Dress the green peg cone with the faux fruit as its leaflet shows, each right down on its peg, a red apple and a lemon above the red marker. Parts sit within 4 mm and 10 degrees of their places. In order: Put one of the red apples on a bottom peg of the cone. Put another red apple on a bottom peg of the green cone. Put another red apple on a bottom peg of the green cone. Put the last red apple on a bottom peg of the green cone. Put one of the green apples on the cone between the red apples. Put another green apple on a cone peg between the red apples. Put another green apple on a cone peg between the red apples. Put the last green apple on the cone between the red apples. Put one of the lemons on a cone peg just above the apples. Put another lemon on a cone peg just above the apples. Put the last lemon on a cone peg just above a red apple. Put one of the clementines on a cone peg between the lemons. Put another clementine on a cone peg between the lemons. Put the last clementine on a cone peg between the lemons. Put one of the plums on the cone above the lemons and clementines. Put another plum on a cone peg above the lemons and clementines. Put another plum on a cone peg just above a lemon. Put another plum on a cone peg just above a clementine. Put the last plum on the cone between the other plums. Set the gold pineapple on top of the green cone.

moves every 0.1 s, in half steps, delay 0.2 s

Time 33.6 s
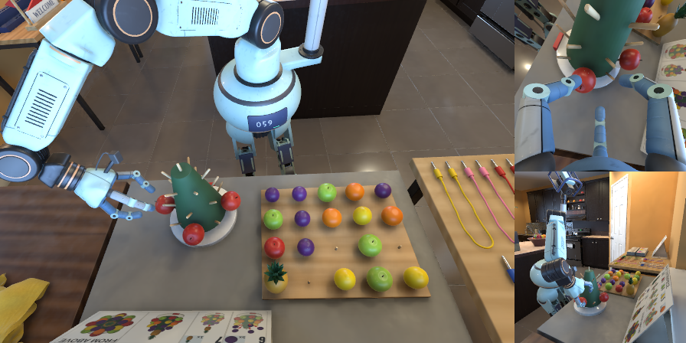C553 R421629328563577501494506400063t500461646i534520647m466519646e438538378

R564454428485488518500
R575464438486488516500
R585478451488488512500
R593492464492488510500
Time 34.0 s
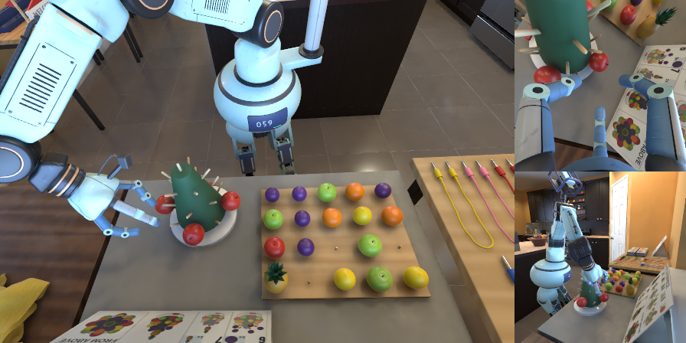C553 R435617310550587496504493400063t500461646i534520647m466519646e455525374

R599506474495488508500
R600520488499488505500
R599530498502488503500
R596538507504488502500
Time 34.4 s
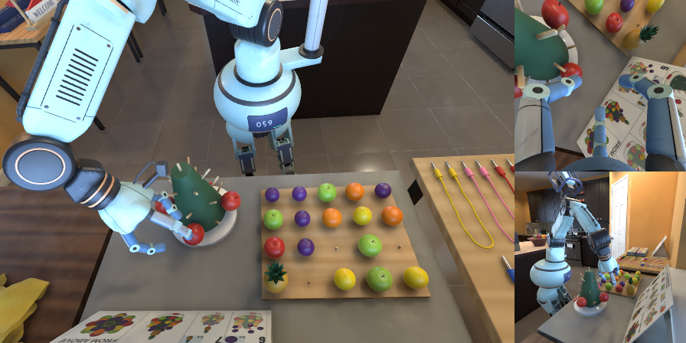C553 R456617303544590496514488402063t500461646i534520647m466519646e467520372

R593544511504488502500
R590548513504488502500
R588554514503488501500
R577556514501490502500
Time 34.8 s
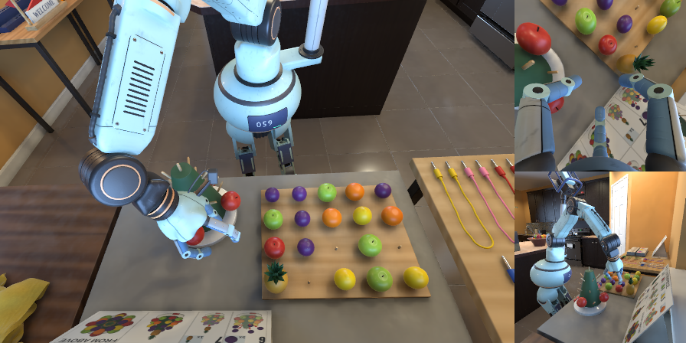C553 R477626304542591502523491403063t500461646i534520647m466519646e477519369

R561554512501492502500
R540548508501494502500
R524536504
R510516501
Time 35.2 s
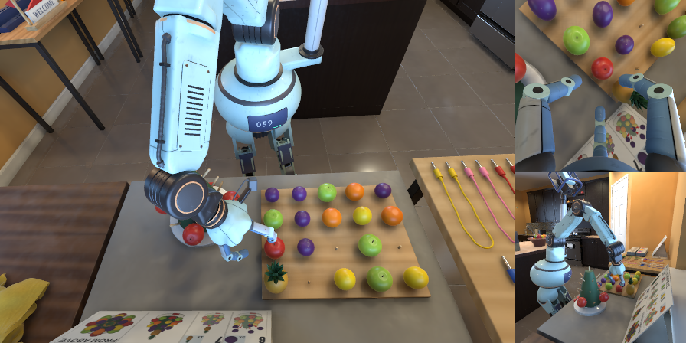C553 R492638307541591506530493405063t500461646i534520647m466519646e484523365

hold
hold
R507516500
R517534501
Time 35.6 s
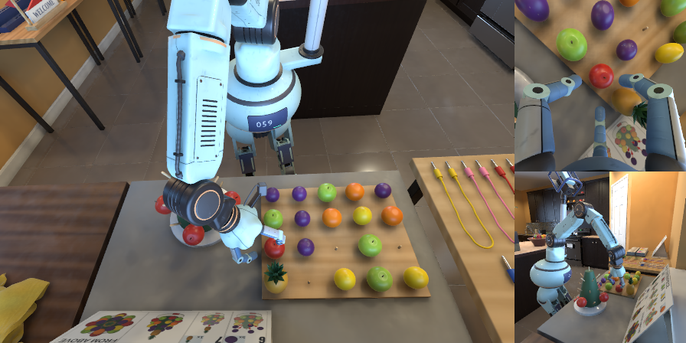C553 R494641307540591507531493405063t500461646i534520647m466519646e484524364

R522546501
R520546502
R515538502
R511526503
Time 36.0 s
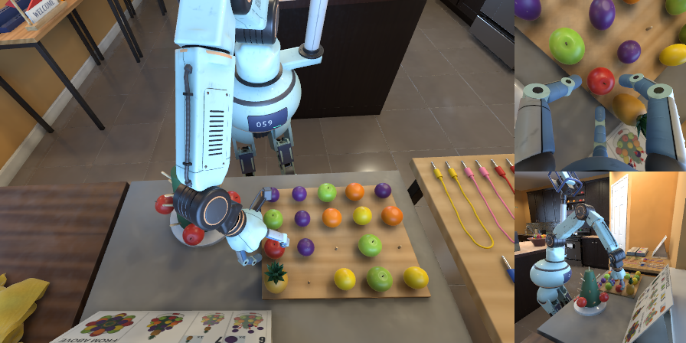C553 R497647307540591507531493405063t500461646i534520647m466519646e485528362

R505512501
hold
hold
R500500500t500505501i495497500m505498501
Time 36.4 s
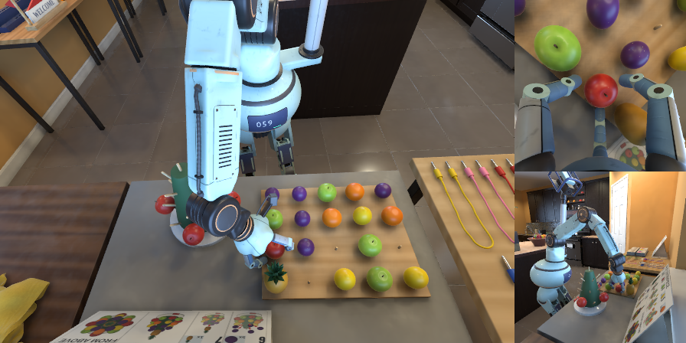C553 R500653308540591507531493405063t500461646i534520647m466519646e486531360

Rt500509501m508496501
Rt500504500i495497500m504498500
Rt500505500i495497500m505497500
Rt500505498i494497498m506496498
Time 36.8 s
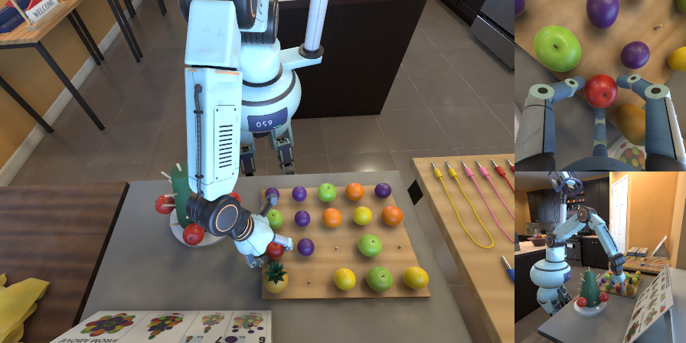C553 R500653308540591506531493405051t500467647i530517647m471517647e486531360

Rt500513496i485492494m515491494
R500496500t500518493i478487489m523487489
R500478500t500516494i480488491m521489491
R499454503499500498500i482489493m520490492
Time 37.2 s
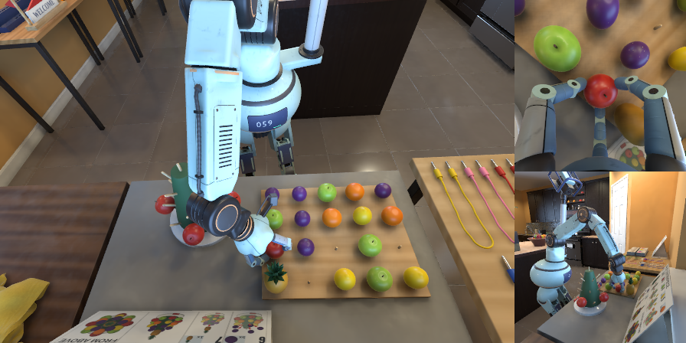C553 R500653308540591506531493405046t500470646i527516646m473515646e486531360

R492432514497502495500t500515495
R484420528495504491500m519490492
R477418547491506489500
R471420560487508487500
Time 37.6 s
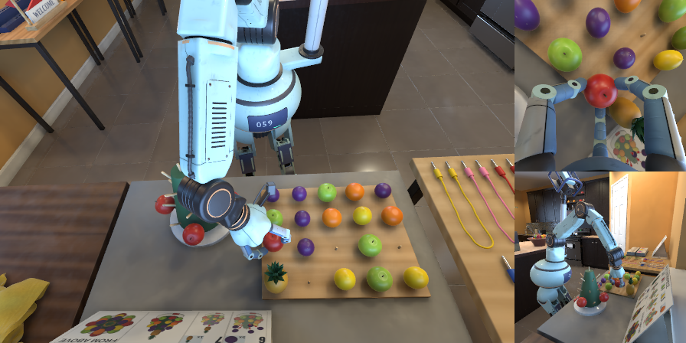C553 R498640311544590503529490405046t500470646i527516646m473515646e485520367

R467426569486508485500t500514495i483489493m518490493
R468430574486508485500
R464434579484510486500t500513495i483490493m517491493
R463440581481510488500
